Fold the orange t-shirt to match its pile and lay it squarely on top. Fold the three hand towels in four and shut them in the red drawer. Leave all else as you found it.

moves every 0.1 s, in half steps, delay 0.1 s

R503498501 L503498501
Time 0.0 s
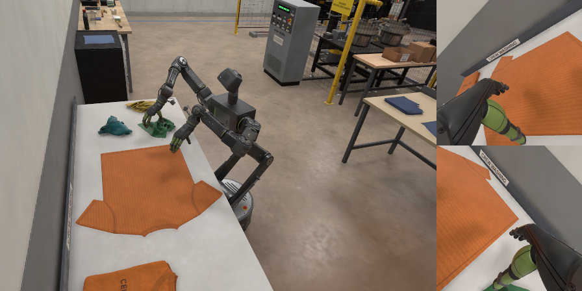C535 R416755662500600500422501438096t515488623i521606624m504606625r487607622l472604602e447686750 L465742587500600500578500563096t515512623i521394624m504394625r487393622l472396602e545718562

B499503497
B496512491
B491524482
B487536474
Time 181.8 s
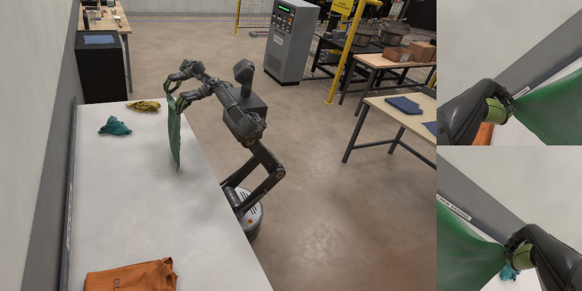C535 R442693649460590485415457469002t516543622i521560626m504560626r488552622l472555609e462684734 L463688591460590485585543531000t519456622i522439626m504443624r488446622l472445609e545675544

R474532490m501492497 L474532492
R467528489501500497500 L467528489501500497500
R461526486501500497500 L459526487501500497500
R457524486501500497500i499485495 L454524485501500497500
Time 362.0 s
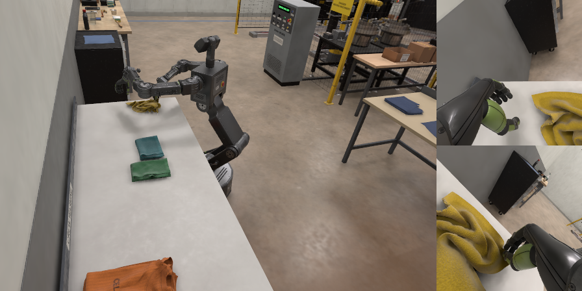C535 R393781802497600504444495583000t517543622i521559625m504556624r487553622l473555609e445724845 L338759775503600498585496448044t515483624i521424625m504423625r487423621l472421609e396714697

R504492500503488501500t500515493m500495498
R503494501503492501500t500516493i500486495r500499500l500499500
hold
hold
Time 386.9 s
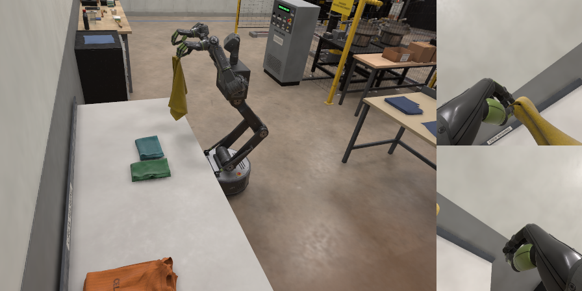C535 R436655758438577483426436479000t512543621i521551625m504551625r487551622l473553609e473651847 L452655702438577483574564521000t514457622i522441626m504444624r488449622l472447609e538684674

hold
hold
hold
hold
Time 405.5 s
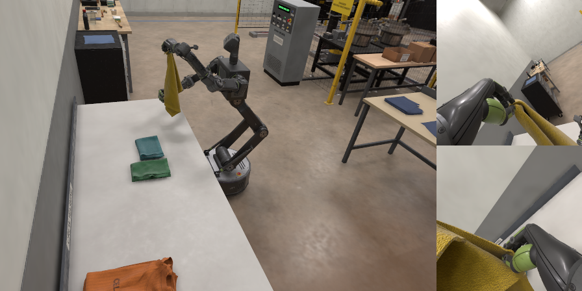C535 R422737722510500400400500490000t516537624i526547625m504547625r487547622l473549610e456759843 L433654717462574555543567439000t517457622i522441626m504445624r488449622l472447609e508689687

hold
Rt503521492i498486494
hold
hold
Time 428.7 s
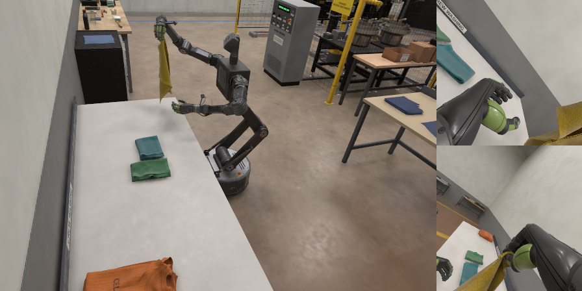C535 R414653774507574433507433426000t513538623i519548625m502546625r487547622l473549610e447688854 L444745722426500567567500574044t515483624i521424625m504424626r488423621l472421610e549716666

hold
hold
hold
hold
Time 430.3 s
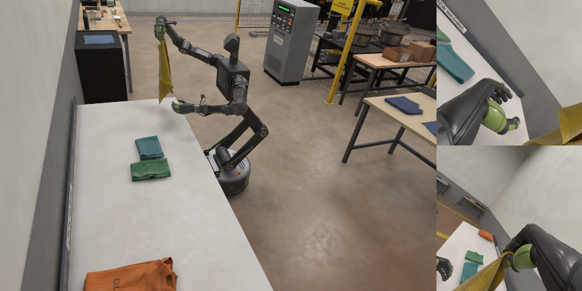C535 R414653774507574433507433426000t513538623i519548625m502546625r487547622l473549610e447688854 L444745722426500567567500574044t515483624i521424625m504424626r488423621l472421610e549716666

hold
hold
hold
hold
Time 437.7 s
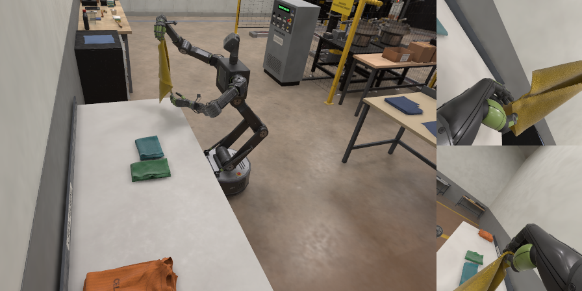C535 R414653775507574433507433426000t513538623i519548625m502546625r487547622l473549610e447688854 L435750764436476573576500565026t515474624i521432626m504432625r488432621l472430610e510733684

L492498517
L496498515
L501496513
L508494514
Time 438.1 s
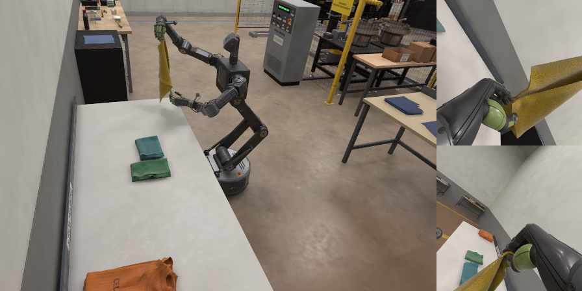C535 R414653775507574433507433426000t513538623i519548625m502546625r487547622l473549610e447688854 L434750767436476573576500566026t515474624i521432626m504432625r488432621l472430610e507735686

L514492516
L514490516
L509488516
L506484513
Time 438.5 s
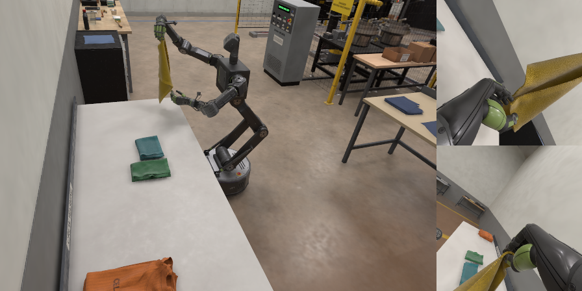C535 R414653775507574433507433426000t513538623i519548625m502546625r487547622l473549610e447688854 L436749770436476573576500565026t515474624i521432626m504432625r488432621l472430610e506735688

L503484512
L500484509
L501488506e492492506
L502492504e493490503
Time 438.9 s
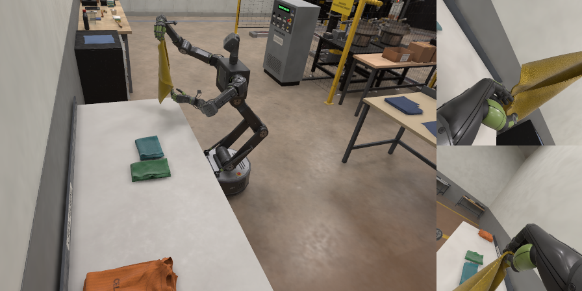C535 R414653775507574433507433426000t513538623i519548625m502546625r487547622l473549610e447688854 L435746772436476573575500566026t515474624i521432626m504432625r488432621l472430610e504735689

hold
hold
hold
hold
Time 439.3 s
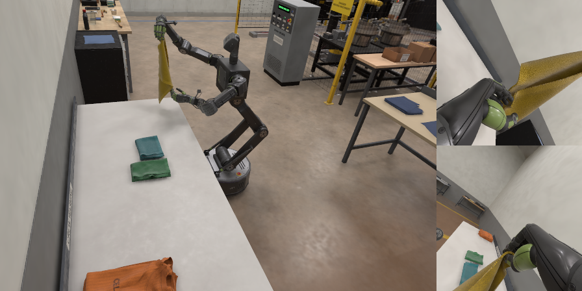C535 R414653775507574433507433426000t513538623i519548625m502546625r487547622l473549610e447688854 L435746773436476573576500565026t515474624i521432626m504432625r488432621l472430610e503734689

hold
hold
hold
L499498498
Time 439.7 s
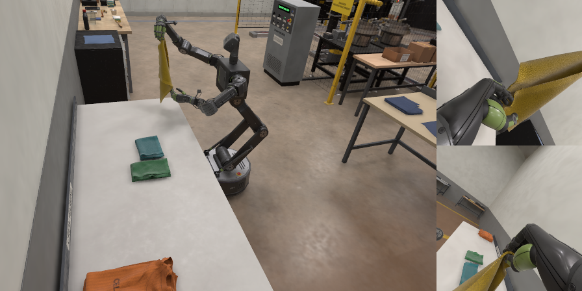C535 R414653775507574433507433426000t513538623i519548625m502546625r487547622l473549610e447688854 L435746773436476573576500565026t515474624i521432626m504432625r488432621l472430610e503734689

L498498496
L496498495
L493500494
L490500493
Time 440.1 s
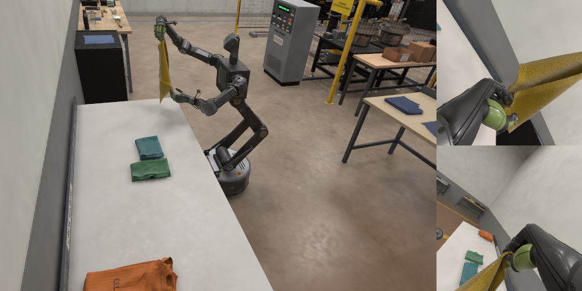C535 R414653775507574433507433426000t513538623i519548625m502546625r487547622l473549610e447688854 L434746772436476573576500565026t515474624i521432626m504432625r488432621l472430610e504734689

L490498493
L490498493
L491498495
L493498499
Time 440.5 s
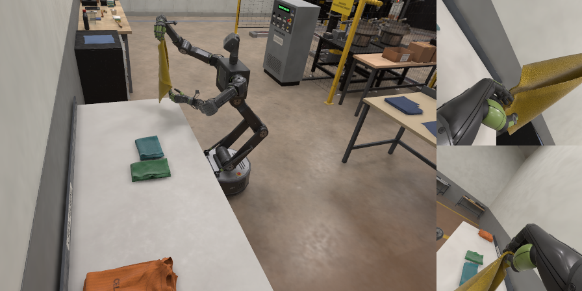C535 R414653775507574433507433426000t513538623i519548625m502546625r487547622l473549610e447688854 L432746770436476573576500565026t515474624i521432626m504432625r488432621l472430610e504733688

L494498501
hold
hold
hold
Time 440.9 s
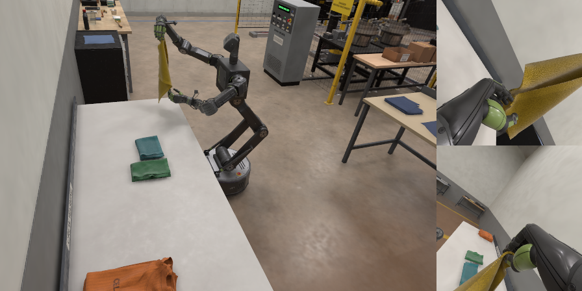C535 R414653775507574433507433426000t513538623i519548625m502546625r487547622l473549610e447688854 L430746770436476573576500565026t515474624i521432626m504432625r488432621l472430610e503733689

hold
hold
hold
L504502498
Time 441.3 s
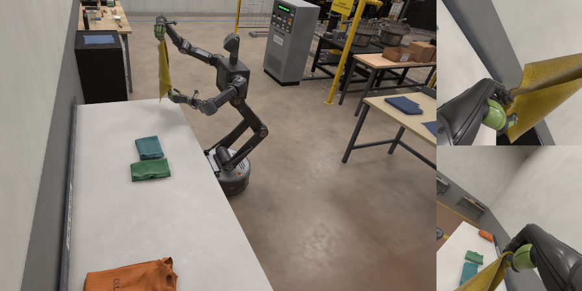C535 R414653775507574433507433426000t513538623i519548625m502546625r487547622l473549610e447688854 L430746770436476573576500565026t515474624i521432626m504432625r488432621l472430610e503733689

L507508495
L508514494
L508518494
L507520495
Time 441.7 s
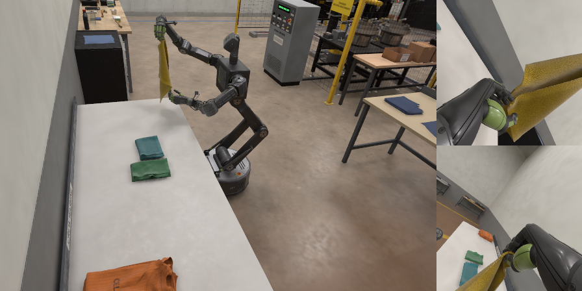C535 R414653775507574433507433426000t513538623i519548625m502546625r487547622l473549610e447688854 L431748770436476573576500565026t515474624i521432626m504432625r488432621l472430610e504734688

L505520498e499506503
L504520500
L503518503
L502522504
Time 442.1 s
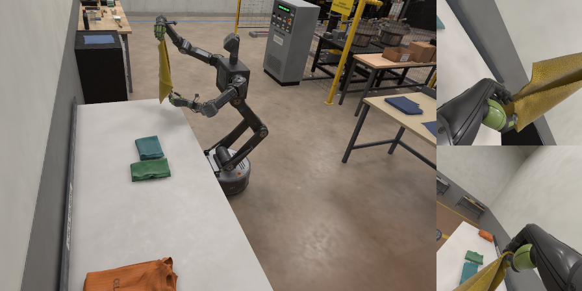C535 R414653775507574433507433426000t513538623i519548625m502546625r487547622l473549610e447688854 L432753769436476573576500565026t515474624i521432626m504432625r488432621l472430610e505736689

L502522504
L502516504
L502510504
hold
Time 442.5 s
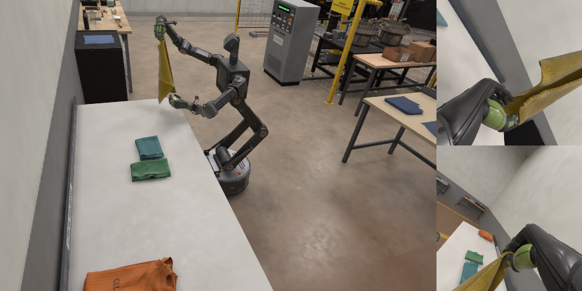C535 R414653775507574433507433426000t513538623i519548625m502546625r487547622l473549610e447688854 L432758770436476573576500566026t515474624i521432626m504432625r488432621l472430610e504739690

hold
hold
hold
hold
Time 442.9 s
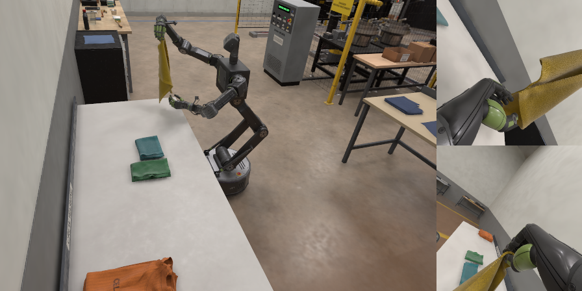C535 R414653775507574433507433426000t513538623i519548625m502546625r487547622l473549610e447688854 L432758770436476573576500566026t515474624i521432626m504432625r488432621l472430610e504740691

hold
hold
hold
hold
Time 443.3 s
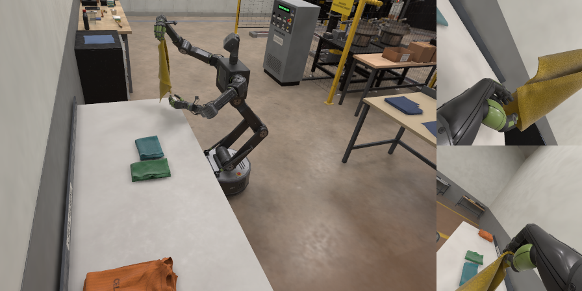C535 R414653775507574433507433426000t513538623i519548625m502546625r487547622l473549610e447688854 L432758770436476573576500565026t515474624i521432626m504432625r488432621l472430610e504740690

hold
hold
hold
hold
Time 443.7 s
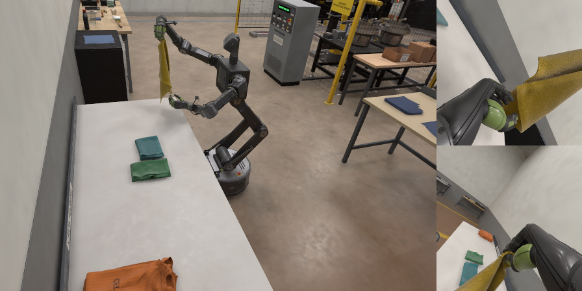C535 R414653775507574433507433426000t513538623i519548625m502546625r487547622l473549610e447688854 L432758770436476573576500565026t515474624i521432626m504432625r488432621l472430610e504740690

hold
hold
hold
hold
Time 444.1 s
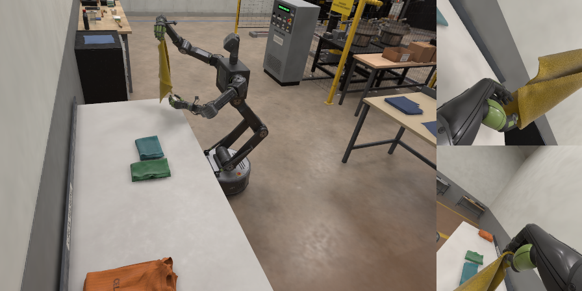C535 R414653775507574433507433426000t513538623i519548625m502546625r487547622l473549610e447688854 L432758770436476573576500565026t515474624i521432626m504432625r488432621l472430610e504740690

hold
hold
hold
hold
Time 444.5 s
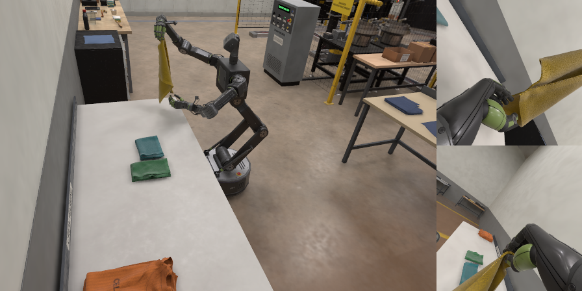C535 R414653775507574433507433426000t513538623i519548625m502546625r487547622l473549610e447688854 L432758770436476573576500565026t515474624i521432626m504432625r488432621l472430610e504740690

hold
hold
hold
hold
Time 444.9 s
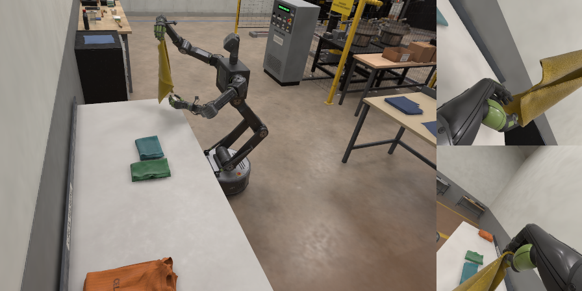C535 R414653775507574433507433426000t513538623i519548625m502546625r487547622l473549610e447688854 L432758770436476573576500565026t515474624i521432626m504432625r488432621l472430610e504740691

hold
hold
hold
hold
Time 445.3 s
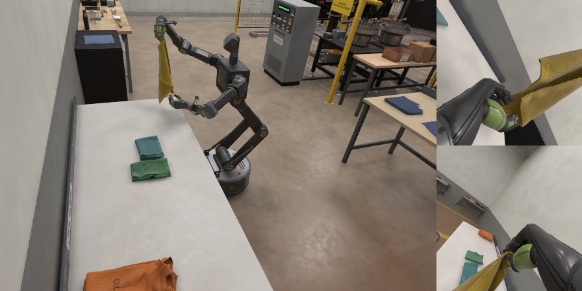C535 R414653775507574433507433426000t513538623i519548625m502546625r487547622l473549610e447688854 L432758770436476573576500565026t515474624i521432626m504432625r488432621l472430610e504740691

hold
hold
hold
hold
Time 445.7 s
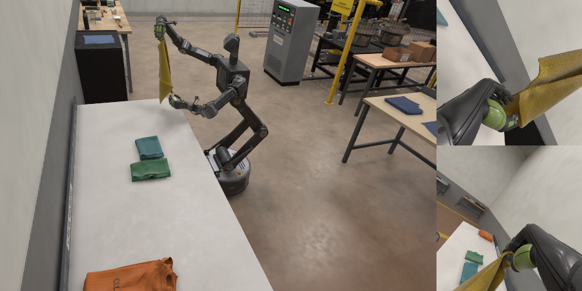C535 R414653775507574433507433426000t513538623i519548625m502546625r487547622l473549610e447688854 L432758770436476573576500565026t515474624i521432626m504432625r488432621l472430610e504740691

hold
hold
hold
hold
